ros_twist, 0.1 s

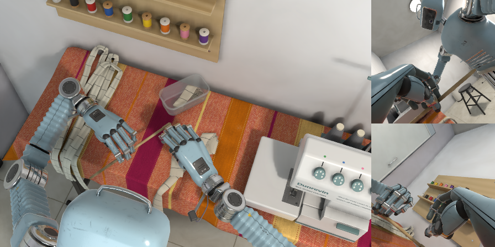R 517 37 152, 39 59 -71, 39 59 71, 20, tips 16 71 126, 25 107 128, 6 107 127, -11 108 122, -27 110 106. L 458 168 103, -27 -50 -82, 36 74 -57, 4, tips 16 -75 126, 25 -95 128, 7 -96 128, -11 -95 123, -27 -93 106. Camera -30 -194 1330, 46 16 -87, 34 -94 1

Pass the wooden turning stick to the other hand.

right_twist: {linear: {x: 0.000, y: 0.036, z: -0.020}, angular: {x: 0.00, y: 0.00, z: 0.00}}
right_gripper: {position: 0.021}
right_thumb: {thumb_x: 0.000, thumb_y: 0.000, thumb_z: 0.000}
right_index: {index_x: 0.000, index_y: 0.000, index_z: 0.000}
right_middle: {middle_x: 0.000, middle_y: 0.000, middle_z: 0.000}
right_ring: {ring_x: 0.000, ring_y: 0.000, ring_z: 0.000}
right_little: {little_x: 0.000, little_y: 0.000, little_z: 0.000}
left_twist: {linear: {x: 0.010, y: -0.106, z: 0.031}, angular: {x: -0.45, y: 0.23, z: -0.40}}
left_gripper: {position: 0.000}
left_thumb: {thumb_x: 0.000, thumb_y: 0.000, thumb_z: 0.000}
left_index: {index_x: 0.000, index_y: 0.000, index_z: 0.000}
left_middle: {middle_x: 0.000, middle_y: 0.000, middle_z: 0.000}
left_ring: {ring_x: 0.000, ring_y: 0.000, ring_z: 0.000}
left_little: {little_x: 0.000, little_y: 0.000, little_z: 0.000}
